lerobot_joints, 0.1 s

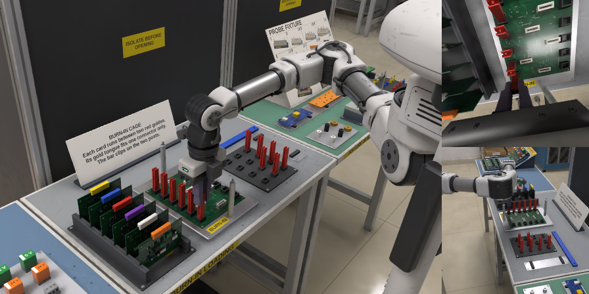R joints 26 96 -96 120 -87 81 -102, 585 236 83, -1 1 -100, 28 -96 -1, 14. Torso joints 640. Base. Camera -121 686 737, 70 -49 -52, -55 -83 5
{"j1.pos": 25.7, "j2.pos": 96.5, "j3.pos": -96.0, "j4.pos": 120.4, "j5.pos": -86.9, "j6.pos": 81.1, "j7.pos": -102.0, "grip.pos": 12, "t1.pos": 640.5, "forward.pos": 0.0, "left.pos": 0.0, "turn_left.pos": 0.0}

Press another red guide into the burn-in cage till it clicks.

{"j1.pos": 25.4, "j2.pos": 95.7, "j3.pos": -97.5, "j4.pos": 120.3, "j5.pos": -88.4, "j6.pos": 80.3, "j7.pos": -101.8, "grip.pos": 0, "t1.pos": 640.5, "forward.pos": 0.0, "left.pos": 0.0, "turn_left.pos": 0.0}
